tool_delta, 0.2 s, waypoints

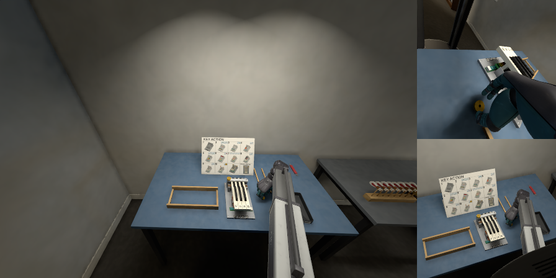R 370 832 565, 7 100 3, -89 7 -45, 36, tips 15 22 122, 24 73 123, 6 73 123, -9 31 76, -18 32 68. Base. Camera 872, 0 56 83, 100 0 0

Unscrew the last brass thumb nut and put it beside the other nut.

R496498414500501513501t500500500i500499500m500500500r500501502l501501502 B500500500
